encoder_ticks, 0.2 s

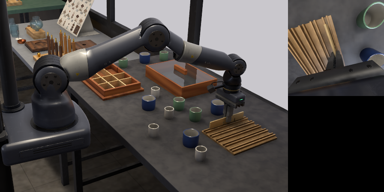R joints 12 75 32 0 72 -19, 702 -142 42, 0 0 -100, -12 99 0, 4. Torso joints 566. Base. Camera -187 -1210 790, 40 81 -44, 90 -43 3
2190,2901,2417,2048,2872,1829,4,566,0,0,2048

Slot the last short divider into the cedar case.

2190,2870,2414,2048,2906,1829,0,566,0,0,2048
